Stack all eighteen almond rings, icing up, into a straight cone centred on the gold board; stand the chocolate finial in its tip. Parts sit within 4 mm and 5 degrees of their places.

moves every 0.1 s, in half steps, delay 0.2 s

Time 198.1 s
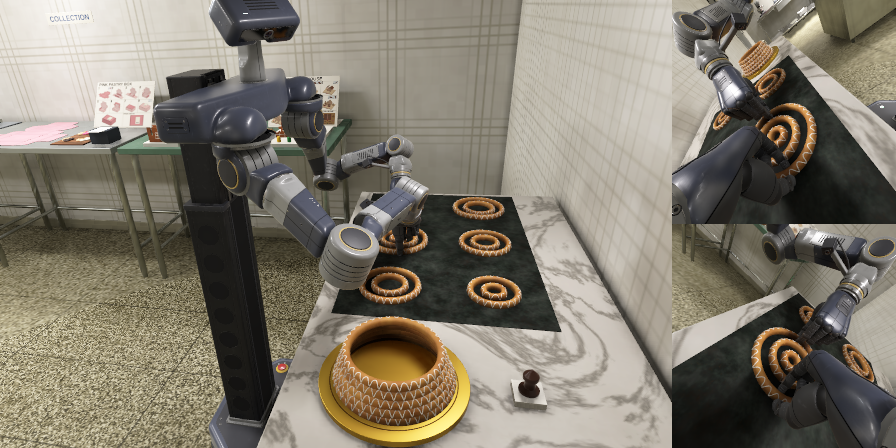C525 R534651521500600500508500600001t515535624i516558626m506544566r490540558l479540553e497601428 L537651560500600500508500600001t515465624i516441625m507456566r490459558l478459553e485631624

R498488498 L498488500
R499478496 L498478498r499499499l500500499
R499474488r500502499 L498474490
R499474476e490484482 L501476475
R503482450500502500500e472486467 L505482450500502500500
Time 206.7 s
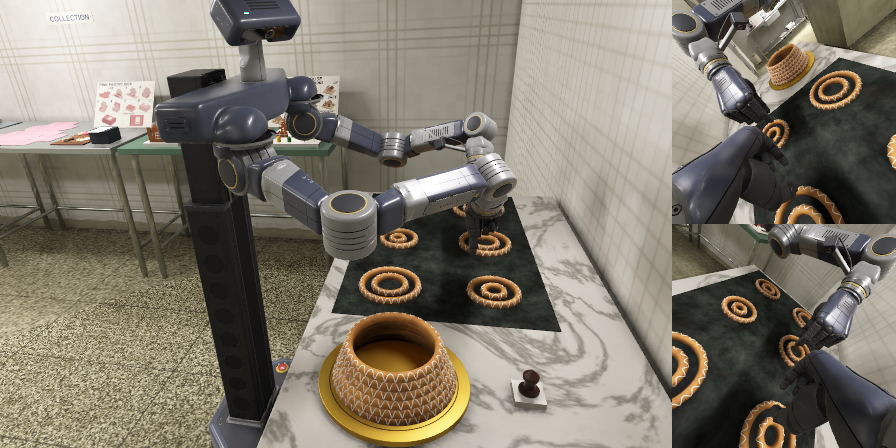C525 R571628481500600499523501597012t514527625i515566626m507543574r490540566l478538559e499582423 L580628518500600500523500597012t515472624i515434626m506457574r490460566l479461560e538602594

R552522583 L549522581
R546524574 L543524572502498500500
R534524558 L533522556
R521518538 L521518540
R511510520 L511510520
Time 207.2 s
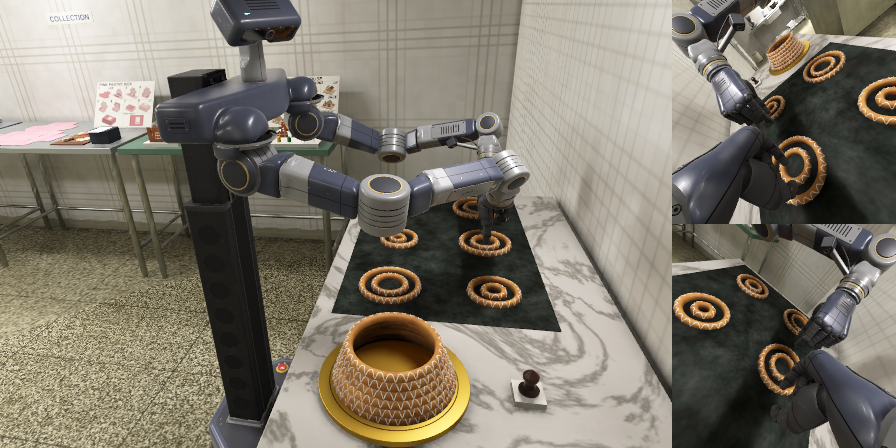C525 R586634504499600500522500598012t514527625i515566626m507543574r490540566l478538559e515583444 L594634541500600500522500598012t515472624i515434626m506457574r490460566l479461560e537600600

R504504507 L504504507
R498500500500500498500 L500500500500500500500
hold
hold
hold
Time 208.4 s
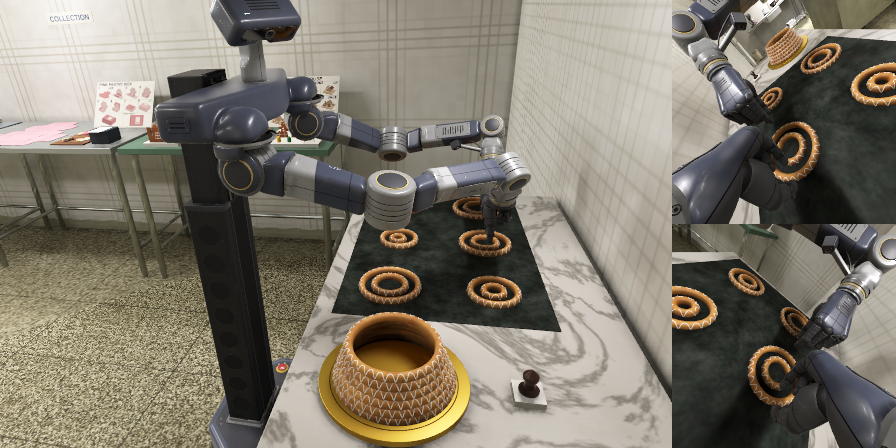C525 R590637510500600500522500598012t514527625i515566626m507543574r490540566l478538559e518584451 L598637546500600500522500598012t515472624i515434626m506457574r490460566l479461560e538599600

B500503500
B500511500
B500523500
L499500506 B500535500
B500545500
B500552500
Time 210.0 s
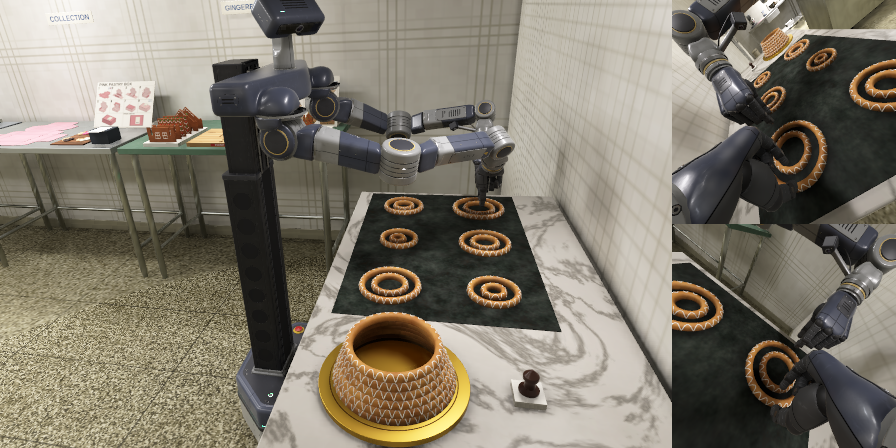C525 R603637568500600499522501598012t514527625i515566626m507543574r490540566l478538559e530584508 L610637604500600499522501598012t515472624i515434626m506457574r490460566l479461560e550599656

hold
hold
hold
hold
hold
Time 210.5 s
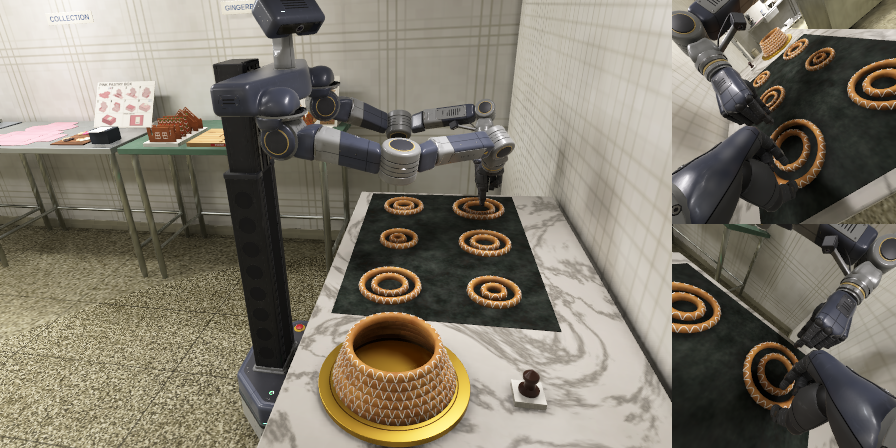C525 R603637568500600500522500598012t514527625i515566626m507543574r490540566l478538559e531584510 L611637604500600500522500598012t515472624i515434626m506457574r490460566l479461560e551599658

hold
hold
R497510497 L497508497
R497522497 L497522497
R495534497 L497534497
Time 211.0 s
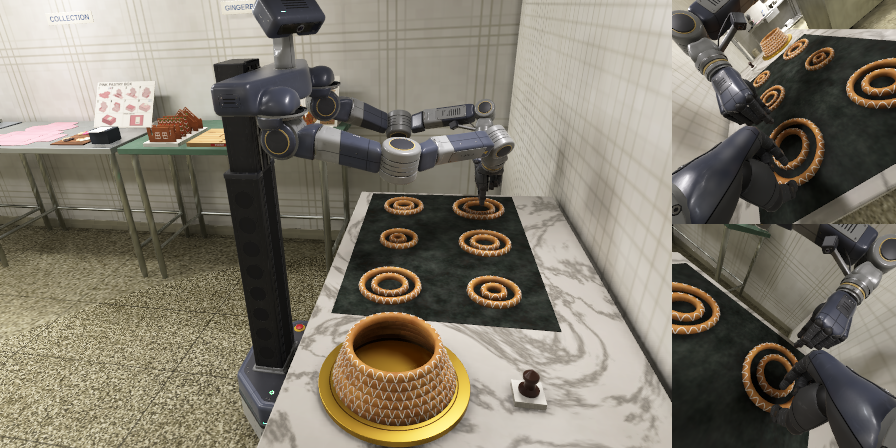C525 R603637569500600500522500598012t514527625i515566626m507543574r490540566l478538559e531584510 L611637605500600500522500598012t515472624i515434626m506457574r490460566l479461560e551599658

R497538497 L497538497
R498528498 L497526497
R496512499 L496512499
R496502499 L496504501
hold
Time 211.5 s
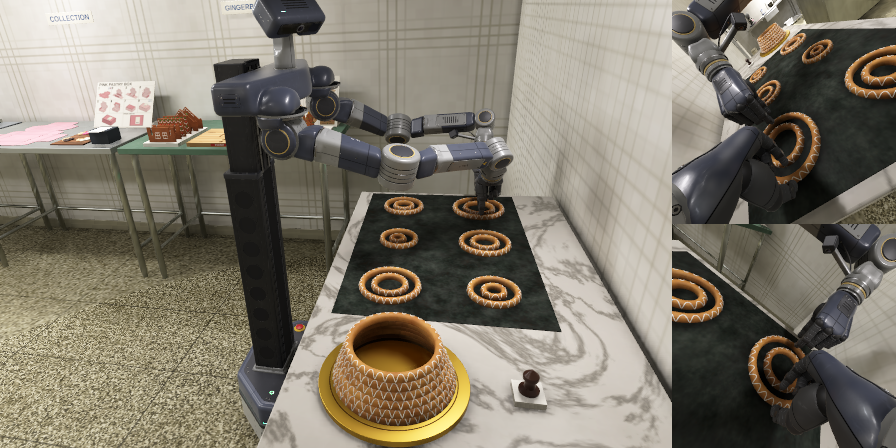C525 R603645568500600500522500598012t514527625i515566626m507543574r490540566l478538559e530589511 L611645604500600500522500598012t515472624i515434626m506457574r490460566l479461560e550602657

hold
hold
R498512498t500506500i500494500 L498512500t499496500i500506500
R498526498 L496526501
R496526501i501494500 L496526501t500496500i501506500
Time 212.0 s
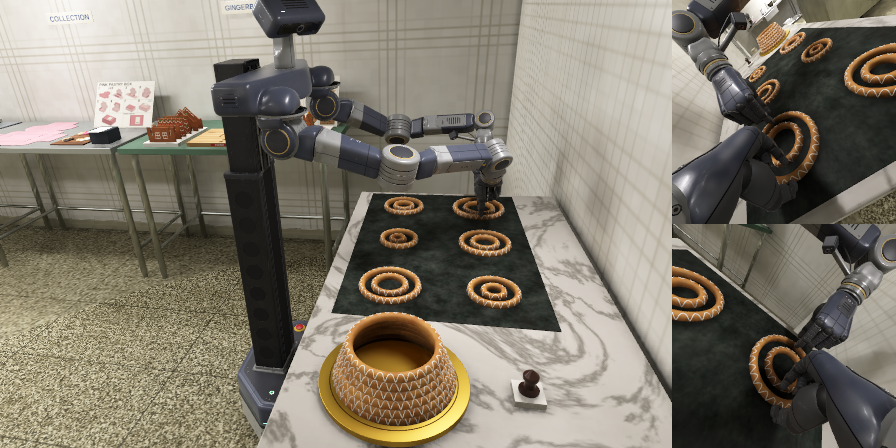C525 R603646568500600500522500598012t514527625i515566626m507543574r490540566l478538559e530589511 L611646604500600500522500598012t515472624i515434626m506457574r490460566l479461560e550603657

R496518501t501505500i501494500 L498518500t500496500i501506500
Rt500505500i500499500 Lt500496500i500504500
R498504498t500501500i500498500 Lt500496500i500501499
Rt501504498i501493498r500500499l501501499 L496504501t500496500i500500499
Rt501506497i501491497m500500497r500500497l501501498 Lt501497499i501507498m500500499r500500499
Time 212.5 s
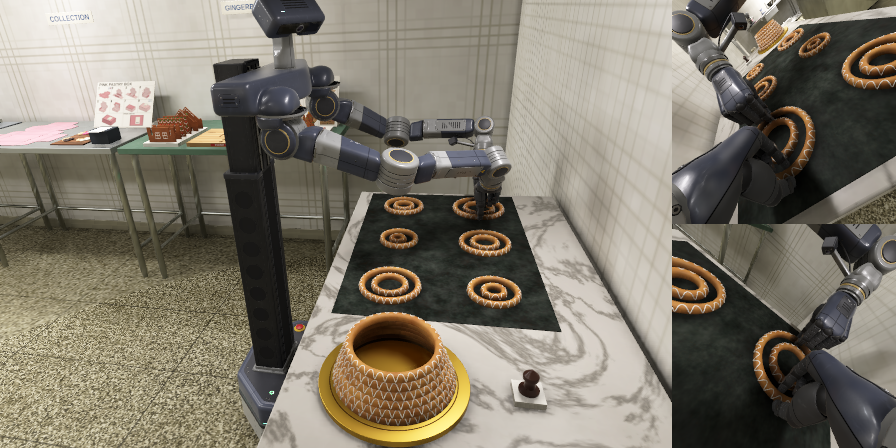C525 R603651569500600500522500598002t515535625i516560626m507543574r490540566l478538559e530592512 L611651604500600500522500598002t515466624i516441626m506457574r490460566l479461560e549604656

Rt501508498i502491498l501500497 L498502500t501495498i502511498m500500497r500500497l500500498
Ri501492498m500500497r500500497l500500497 Ll501500497
Rm500500497r500500497 Lm500500497r500500497
Rt500507498m500500497r500500497l500501498 Li501508497m500500497r500500497l501499497
hold
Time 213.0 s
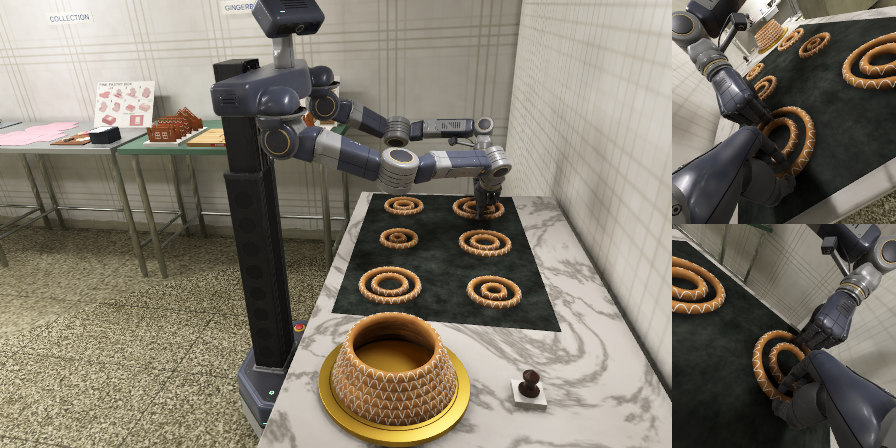C525 R603651569500600500522500598001t515535625i516558626m507544570r490540562l479539556e530592513 L611651604500600499522501598001t515466624i516442626m506456572r490460563l479461557e549604656

Rm500500497r500501498l500501498 Lt501494498m500500497r500500497l500499498
hold
Li501508498m500500497r500499498l500499498
Rm500501499r500501499
R495500497 L498500502
R495496497 L498496502
R498488498 L498486502
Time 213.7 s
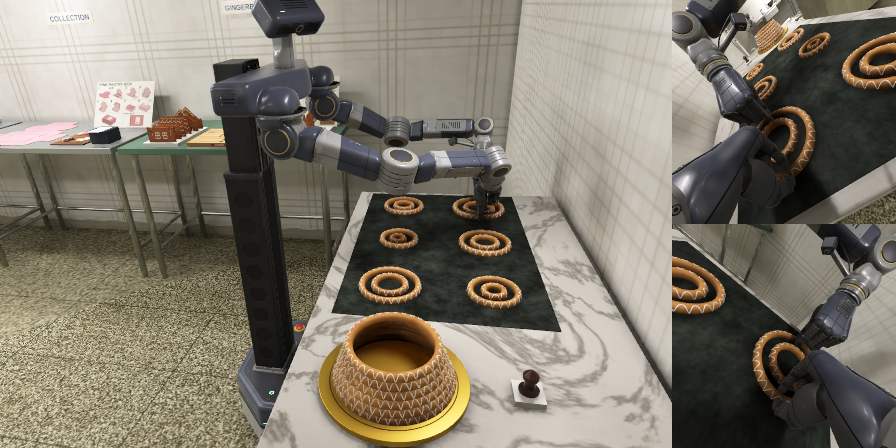C525 R603651569500600500522500598001t515535625i516558626m507544566r490541559l478540553e530592513 L611651604500600499522501598002t515466624i516442626m506456566r490459559l479459553e549605656

R495478497 L496478501
R488472491e496486482 L488472494
R479474478e490486467 L480472482
R462480459500502500500e475496442 L463480463500502500500
R443488441500504500500e459504421 L446490445
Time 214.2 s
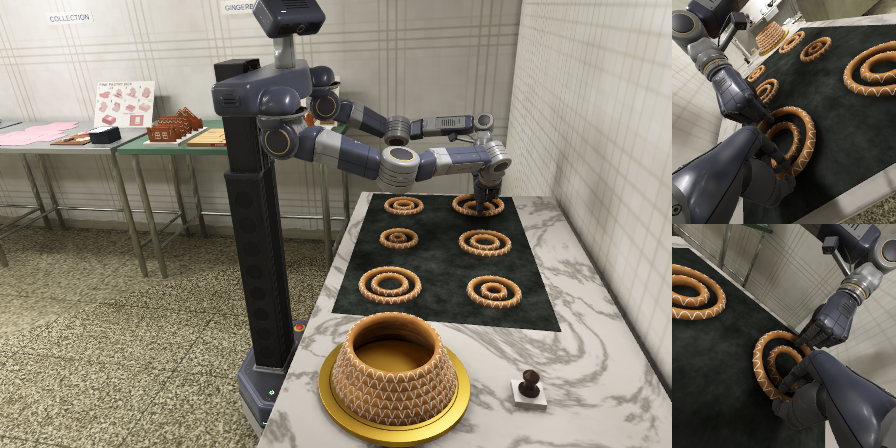C525 R602646568500600500522500598002t515535624i516559626m507545566r490542558l478540553e530590510 L610646603500600500522500598001t515466624i516442626m506456566r490459559l479459553e549604657

R430494428500504500500e445510412 L435494431500504500500
R423498423500504502500e435512414 L429496424500506500500e491522490
R421500422500504502500e428510420 L429498422e493518485
R421500424500506500500e424508427 L429498424500504500500e493518479
R421500424e419508434 L427500424500506500500e496518474
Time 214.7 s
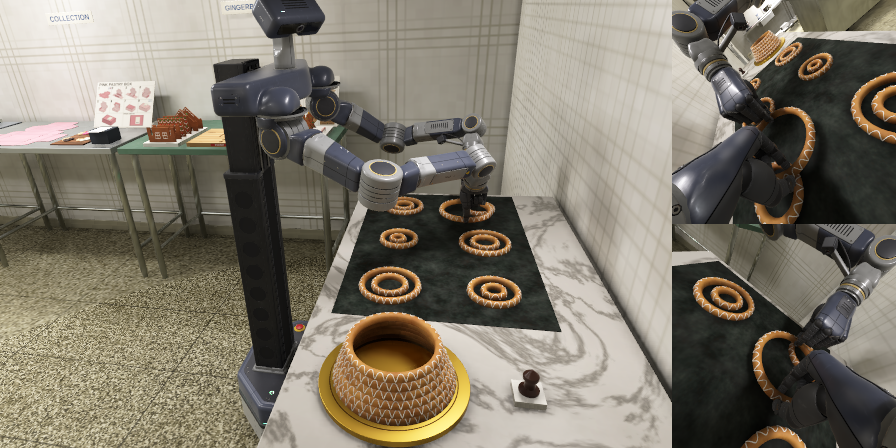C525 R585644551500600500525500597002t515535624i516559626m507545566r490542558l478540553e517591489 L594644586500600500525500597001t515465624i516442626m506456566r490459559l479459553e546610657

R423500423500504502500 L429500424500506500500e498514472
R431498432500504502500 L437498432
R442498443 L446498443500502500500
R456500459498502502500 L458500460
R471500474 L472500476
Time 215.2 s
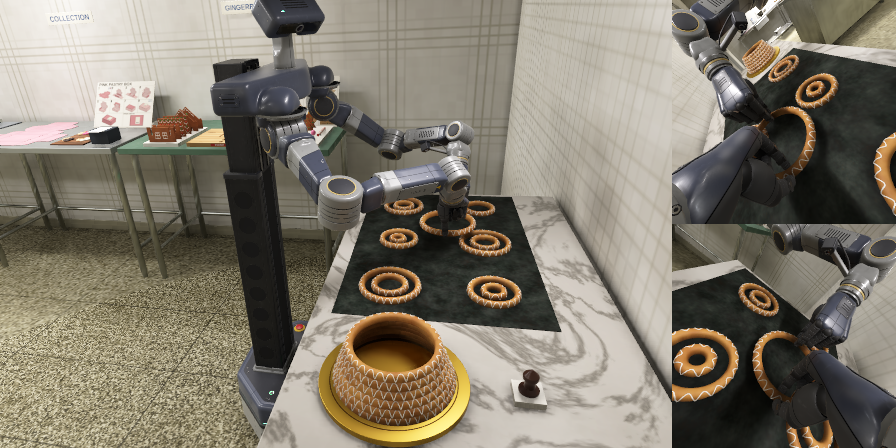C525 R566644531501600501529499596002t515535624i516559626m507545566r490542558l478540553e494593471 L577644566500600500529500596001t515465624i516442626m506456566r490459559l479459553e545614650

R485500487 L487500489
hold
L498498502
hold
hold
B500494500
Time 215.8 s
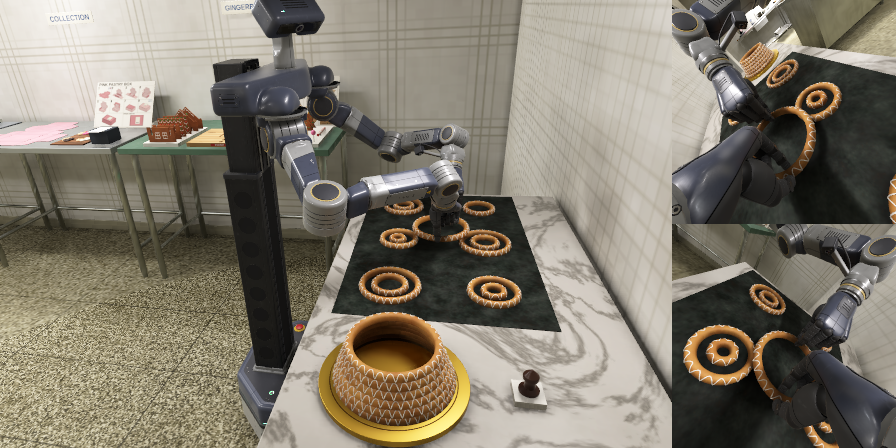C525 R561645526500600500530500595002t515535624i516559626m507545566r490542558l478540553e486594468 L572644561500600500529500596001t515465624i516442626m506456566r490459559l479459553e544616647

B500484500
B500472500
B500462500
Rt499506498i502491497 B500453499
B500446499
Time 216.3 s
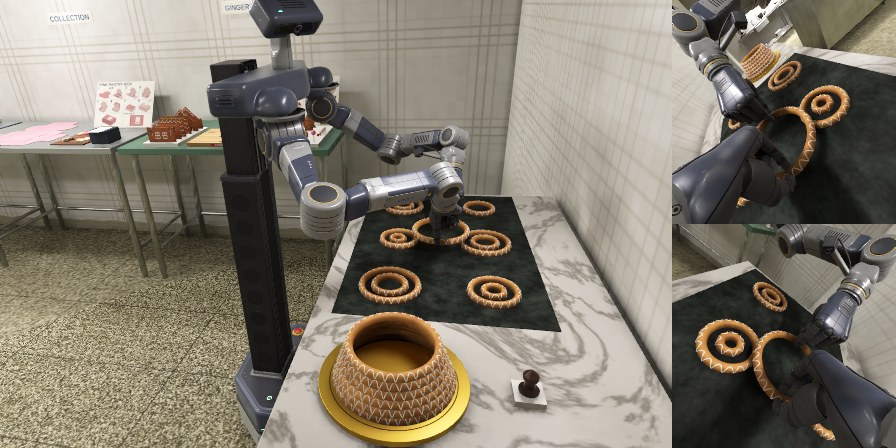C525 R559644519500600500530501595002t515535624i516559626m507545566r490542558l478540553e485594462 L570644553500600499529501596001t515465624i516442626m506456566r490459559l479459553e543616641

B500442500
B500441500
B500441499
B500443499
B500448500
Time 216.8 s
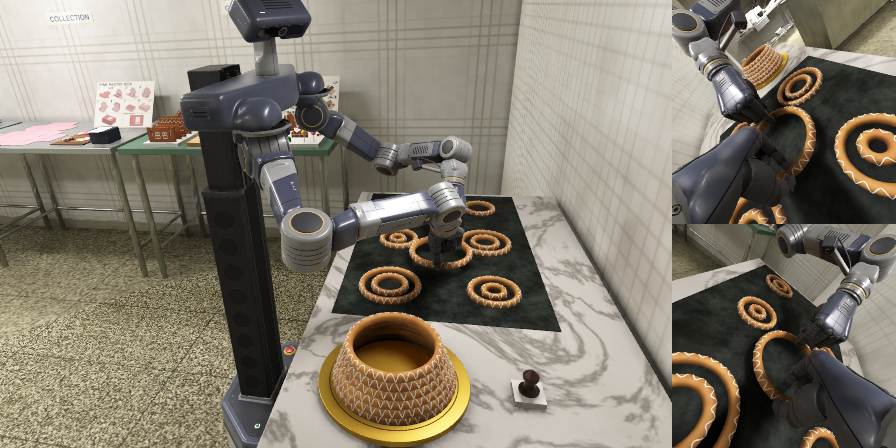C525 R552645488500600500530500595002t515535624i516559626m507545566r490542558l478540553e478594433 L563644522500600500530500596001t515465624i516442626m506456566r490459559l479459553e536616612

B500455500
B500463500
B500473500
B500485500
hold
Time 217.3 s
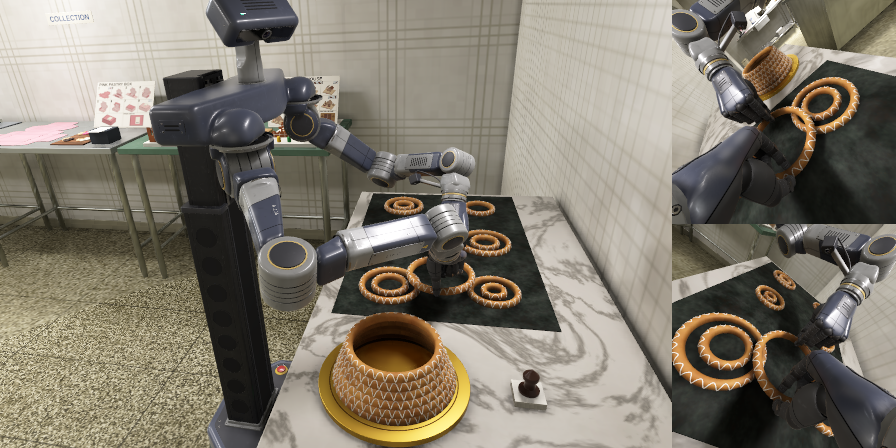C525 R547645463500600500531500595002t515535624i516559626m507545566r490542558l478540553e472594407 L558644497500600500530500595001t515465624i516442626m506456566r490459559l479459553e531616586

hold
hold
hold
hold
hold
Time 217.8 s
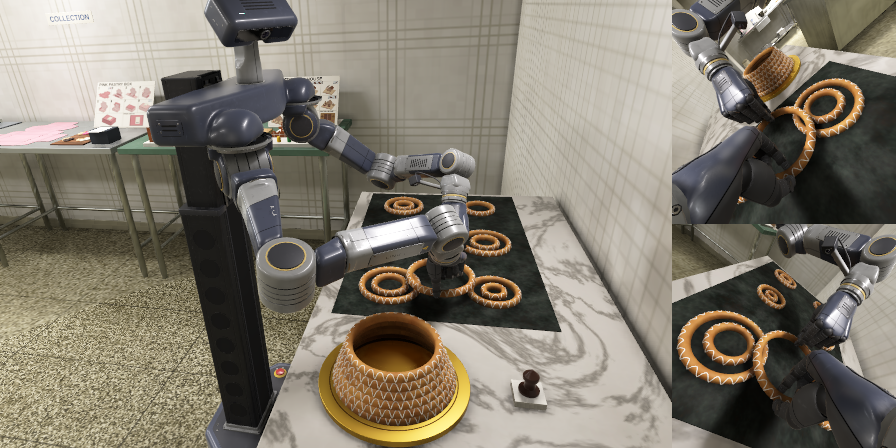C525 R547644462500600500530500595002t515535624i516559626m507545566r490542558l478540553e472594403 L558644496500600500530500596001t515465624i516442626m506456566r490459559l479459553e530616582

R498498500
Lt500496499i501509497r500499499
hold
hold
R491498486 L491498486
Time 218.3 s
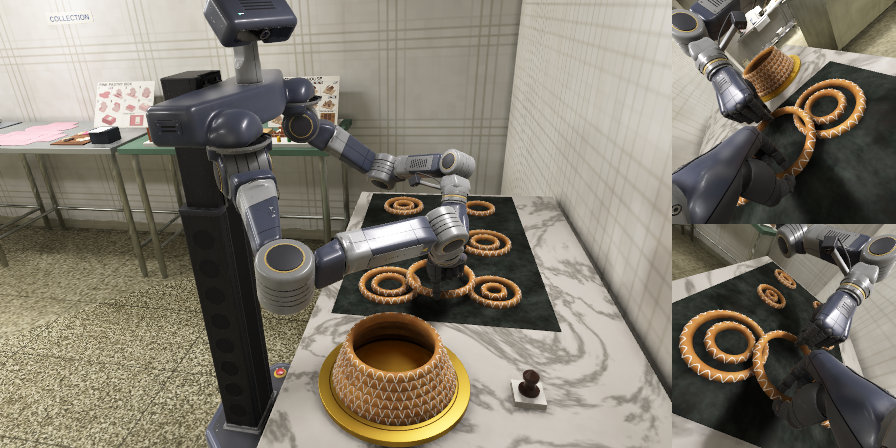C525 R546645461500600500531500595002t515535624i516559626m507545566r490542558l478540553e472594403 L557644495500600500530500595001t515465624i516442626m506456566r490459558l479459553e530616582

R480498466 L480498468
R469494445 L470494447
R460486433500502500500e449494485 L464486432500502500500
R459468427e445482482 L463466426
R459448427e451472482 L463446426
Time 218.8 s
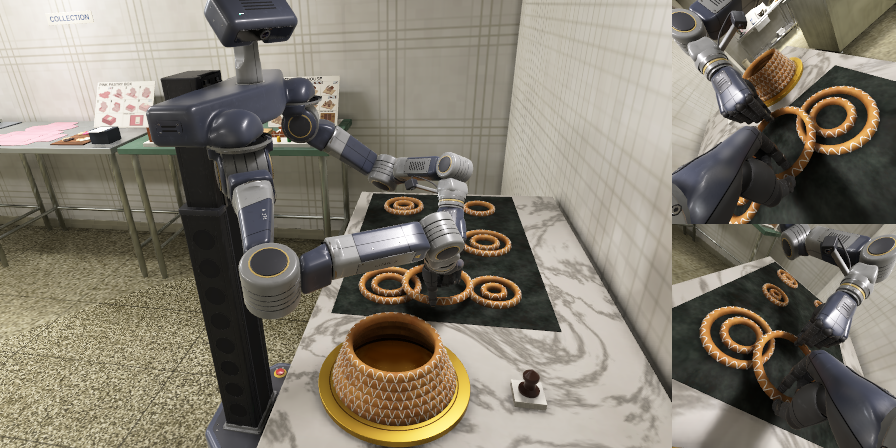C525 R542644452500600500531500595002t515535624i516559626m507545566r490542558l478540553e466595401 L553644486500600500530500595001t515466624i516442626m506456566r490458558l479459553e531615577

R462430433e460466485 L465430434
R465424438500502500500e464464488 L467424438498502500500
R462436433e465470492 L464434432
R456452424498502502500e462476494 L458450423500502498500
R452472417498502502500e458484497 L454470414500502498500
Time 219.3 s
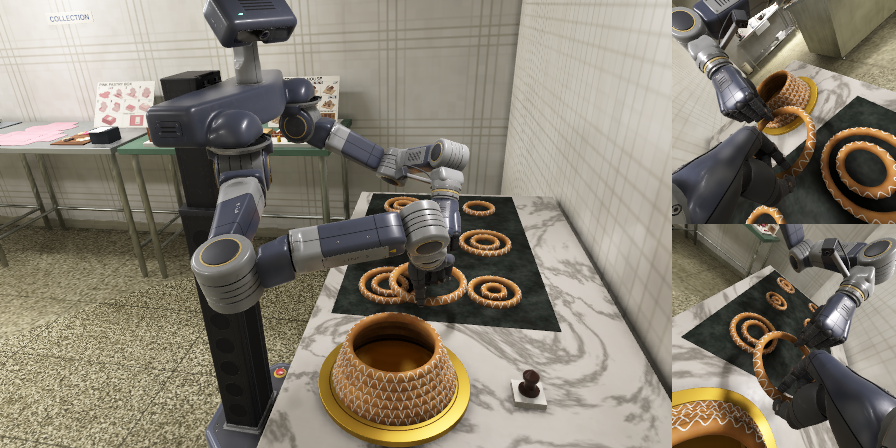C525 R532628433501600500533499595002t515535624i516559626m507545566r490542558l478540553e452587397 L544628467499600500532500595001t515466624i516442626m506456566r490458558l479459553e536606562

R449488411e457490500 L453486410500502500500
R449498409500502500500t500506499i501490497e466498502 L453498410500502500500
R451502411e472498502 L453500410498502500500
R451502413498502500500e478492501 L455502412
R453502418e485488499 L457502418498502498500
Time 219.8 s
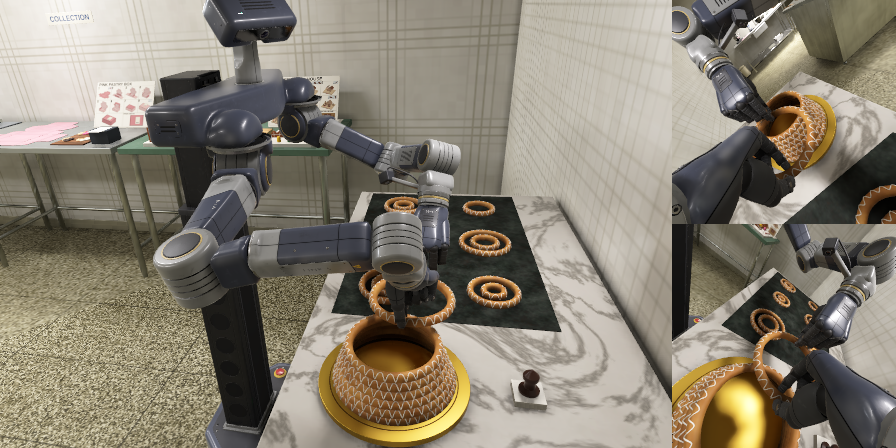C525 R520623411501600501534499594002t515535624i516559626m507545566r490542558l478540553e440584397 L533623445500600501533499594001t515466624i516442626m506456566r490458558l479459553e533596541

R462500433 L462500433
R470500451 L472498449
R481498471 L483498471
R491498488 L491500488
R498498498
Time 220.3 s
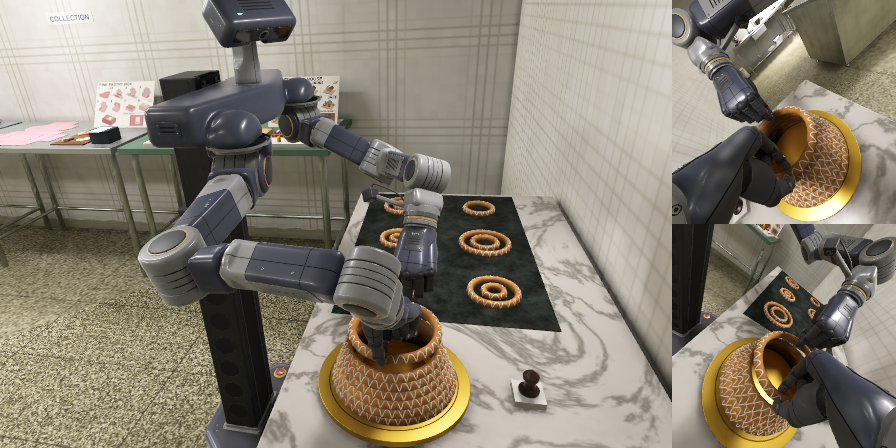C525 R508624389501600500535499594002t515535625i516559626m507545566r490542558l478540553e435582397 L522624423500600500535500594001t514466624i516442626m506456566r490458558l479459553e522588522

Lt502495499
L499498504500500500500
R498498502500502500500
hold
R497498503500500500500
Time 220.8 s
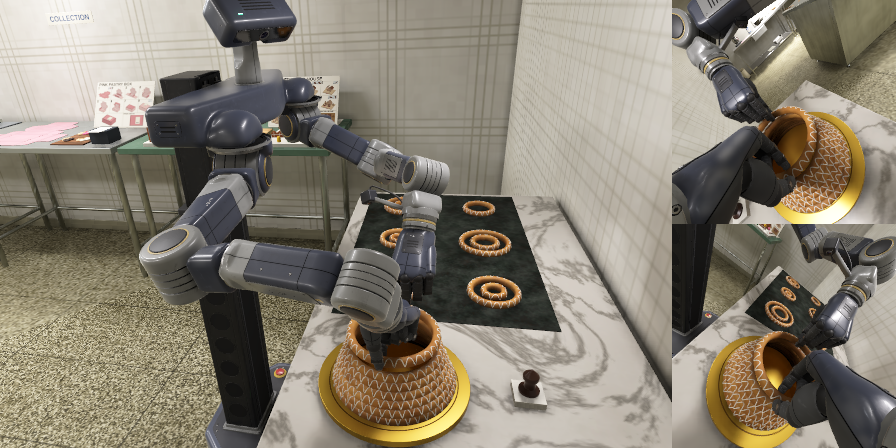C525 R508624388500600500535500594002t515535625i516559626m507545566r490542558l478540553e435582397 L521624422500600500535500594002t515466624i516442626m506456566r490458558l479459553e521588520

R498500502
R499508504 L499508506
R499516506 L499518506
R497516505 L499516506
R498510502 L499510504
hold
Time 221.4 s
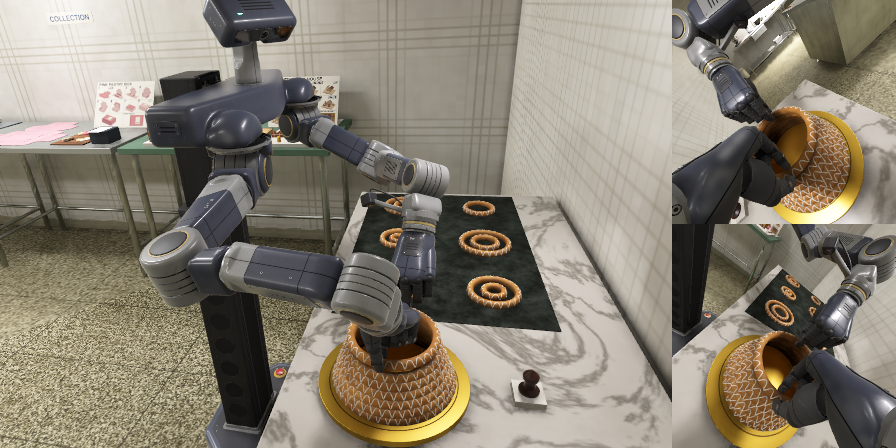C525 R508626389500600500536500593002t515535625i516559626m507545566r490542558l478540553e435583397 L521626422500600500535500594002t515466624i516443626m506456566r490458558l479459553e521589521

hold
Rt500505499i501493498 L498500502t501496499i501506498
R498498502t500502499i500498499 L498498502t500499500i500502500
Rt500499500i500501500 Lt500501500i500499500
R498496502t500498500i500502500 L498496502t500502500i500498500
R498488502t500497500i500503500 L498490502t500503500i499497500
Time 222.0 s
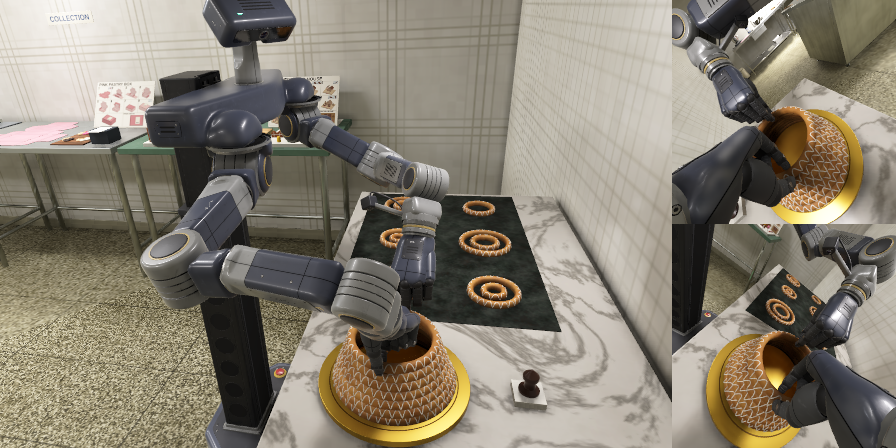C525 R508627389500600500536500593003t515534625i516559626m507545566r490542558l478540553e435584397 L521627422500600500535500594002t515467624i516442626m506456566r490458558l479459553e521589521

R498480502t500496500i500504500 L498482502t500504500i499496500
R498472502t500494500i499506500m500499503r500499503l500499502e502480498 L497470505t500505500i499493499m500501503r500500502l500501502
R497464507m500499505r500499504l500499504 L497462507m500502504
R499458521m499501504r500499504 L499458521m500502504r500502506l500501505
R503460540i500500499m499501503r500500504l500500503 L501460541i500499500m500500502
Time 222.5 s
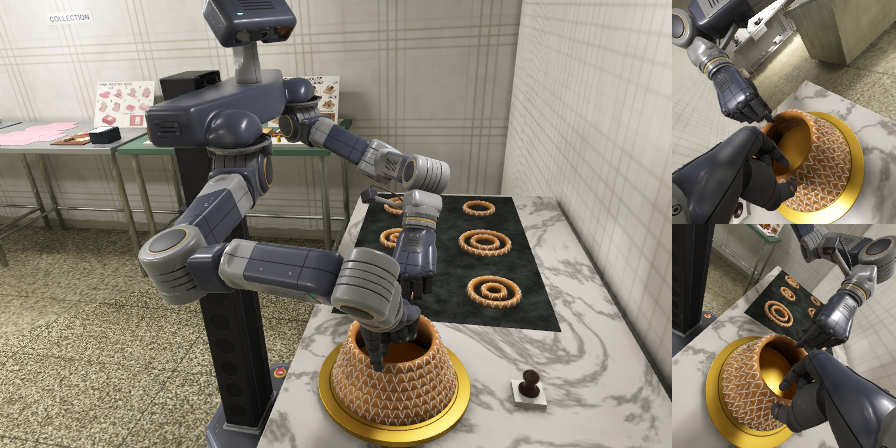C525 R508623389500600500536500593011t515529625i515566626m507544567r490541560l478540554e435582397 L521623422500600500535500594010t515472624i515436625m506457568r490458559l479460554e521588521

R508472570m500500502r500500502e490496500 L506474570m500500502r500501505l500500504e543514556
R509484594m500500502r500500502l501500502e486502503 L507486593m500500502e550526575
R509492605m500500502r500500502e488508503 L507494603m500500502e543534580
R510496606m500500502e496510501 L507498603e533538581
R509498605e502510500 L507500603m500499501e526534580
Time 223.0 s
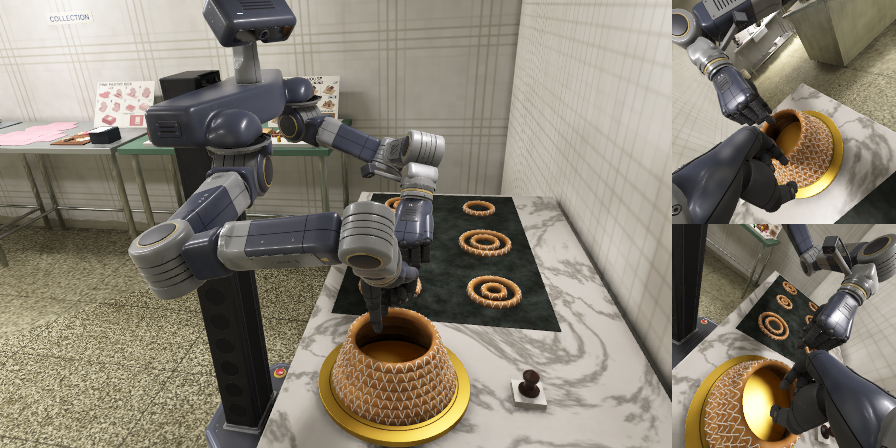C525 R510615406500600500536500593013t515527625i515566625m506544572r490540565l479539559e432580397 L523615439500600500535500594012t515473624i515433625m506458572r490460566l478461559e530590533

R509500603m500499501e510508500 L507500601m500499501e520532580
R509506603e516508498 L507506601e512534579
R509514603e522510497 L507514601m500499501e504538579
R510530598e526516498 L508530597e493544579
R508544590e529522500 L506546589e483550578
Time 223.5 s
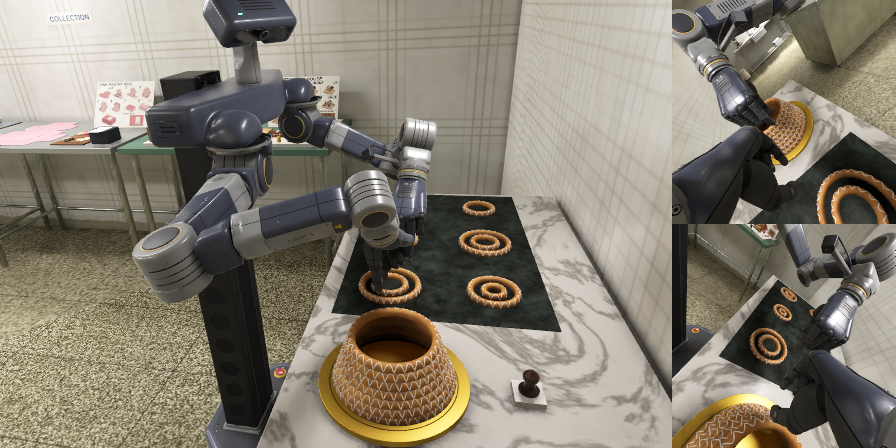C525 R513616434500600500536500593013t515527625i515567625m506543574r490540566l479539559e433581397 L526616466500600499534500594013t515473624i515433625m507457573r490460566l478460559e537600556

R506560581e527530502 L506562579e472554574
R506572570e528536504 L503572569e464556568
R504576565e528538506 L504576563e457556561
R505574558e527538508 L503576557e453552556
R502560547e525530509 L502562547
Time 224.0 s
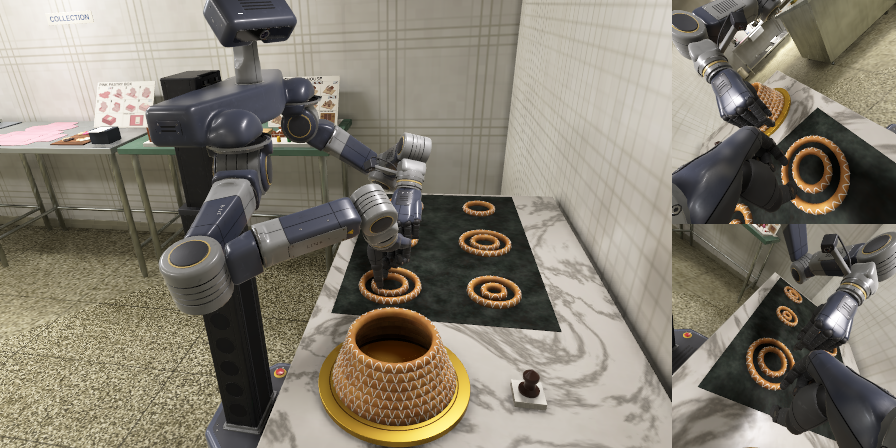C525 R516632456500600500536500593013t515527625i515567625m506543574r490540566l479539559e440588397 L527632488500600500535500594013t515473624i515433625m507457574r490460566l478460559e531615577

R500544535 L502546534
R501528522 L501528522
R500514510 L498514511
R499504504500500500500 L499504504
hold
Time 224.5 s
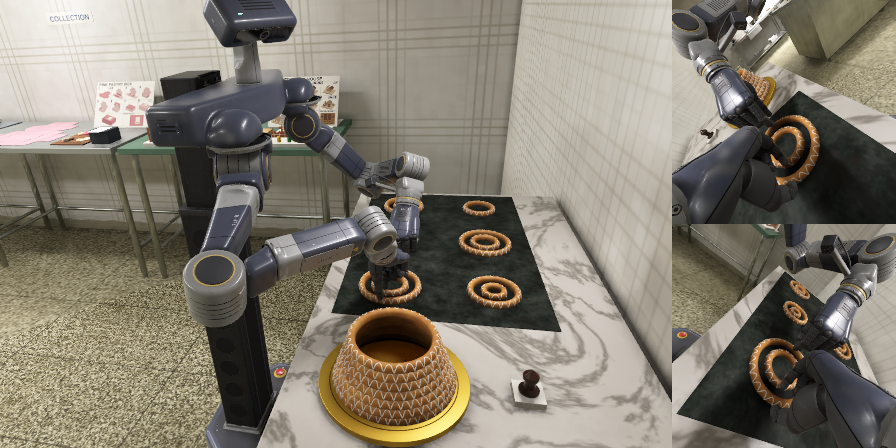C525 R517645466500600500536500593013t515527625i515567625m506543574r490540566l479539559e445595399 L528645498500600500535500594013t515473624i515433625m507457574r490460566l478460559e521625588

hold
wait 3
R498498502 L501500504
hold
hold
hold
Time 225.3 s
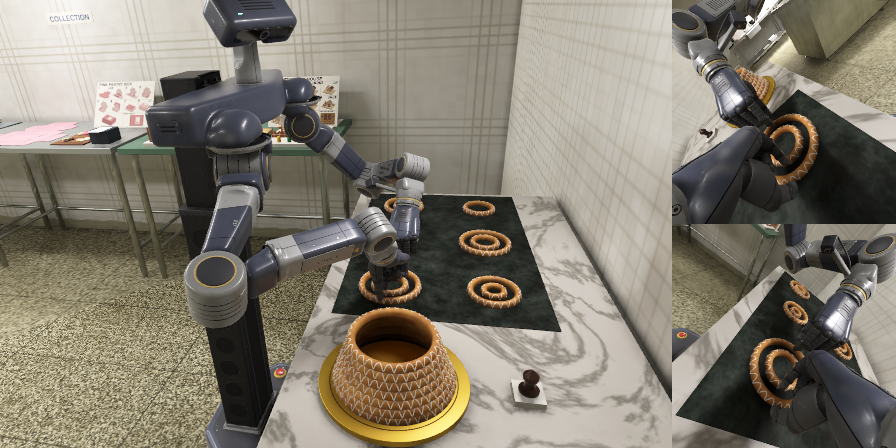C525 R517646466500600500536500593013t515527625i515567625m506543574r490540566l479539559e446596399 L529646498500600500535500594013t515473624i515433625m507457574r490460566l478460559e520625588

R498514502t500507499i500496500 L498512502t500495500i500505500
R498526502 L498526502
R498526502i500496500 L498526502i500505500
R500520502t500504500i500496500 L497518503t500496500i500505500
R498510502i500496500 L498510500t500496500i500505500
Rt500503500i500496500 Lt500496500i500500499
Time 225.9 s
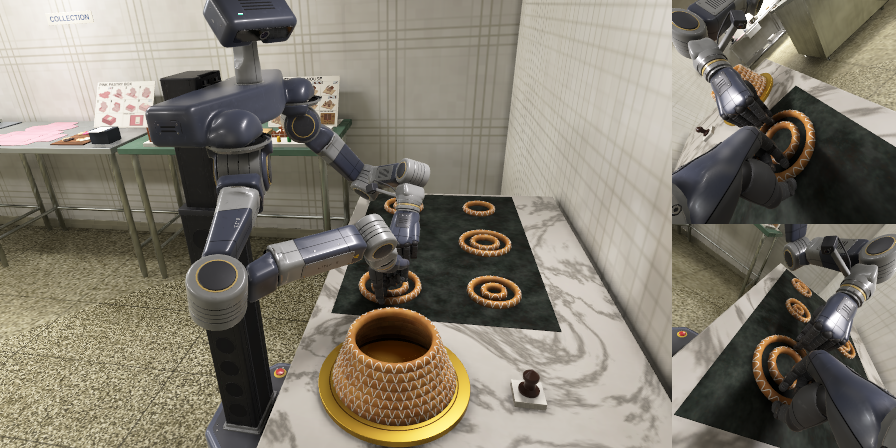C525 R517650466500600500536500593005t515533624i515563625m506543574r490540566l479539559e445598400 L529650498500600500535500594006t515469624i515438625m507457574r490460566l478460559e518627589

Rt501500500i500499500 L498502502t500499499i500502499
Rt501504499i501496499r500500499 Lt501495498i501507498m500500499r500500499l501500499
Rt501507498i501494498m500500497r500500497l500500497 Lm500500497r500500497l501500497
Lt501495499m500500497
Ri501494498m500500497r500500497 L498502502m500500497r500500497l500500497
Rm500500497r500500497l500500498 Lm500500497r500500497
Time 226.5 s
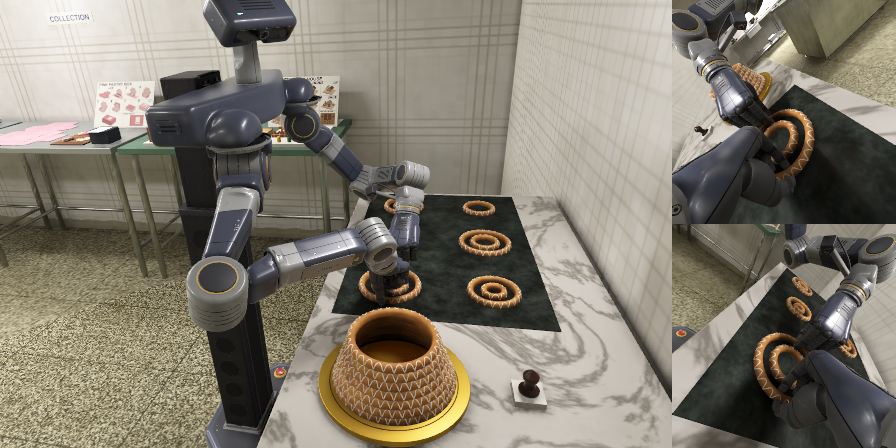C525 R517651466500600500536500593002t515534624i516560625m506543574r490540566l479539559e445599400 L529651498500600500535500594002t515466624i516441625m507457573r490460565l479460559e517628589

Lm500500497r500500497l500500498
Rm500500497r499500497l500501498 Lm500500497l500499498
hold
Rm500500497r500501498l500501498 Lm500499498r499499499l500499499
hold
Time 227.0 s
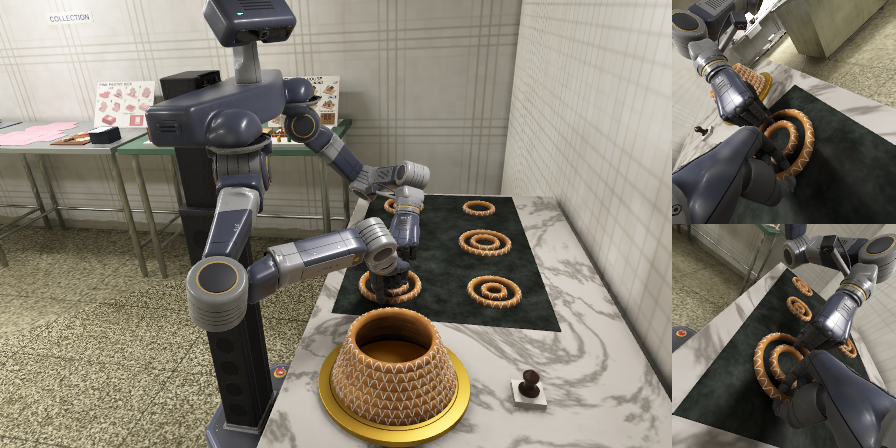C525 R517651466500600500536500593001t515535624i516559625m507544568r490540560l478540554e445599400 L529651498500600500535500594002t515466624i516442625m507456567r491460560l479460554e517628589

R498500500 L498500502
R498496500 L498496502r500499499l500500499
R498488502 L498486502
R498478500 L498478500
R496472493 L496474493
R495472479 L496472480
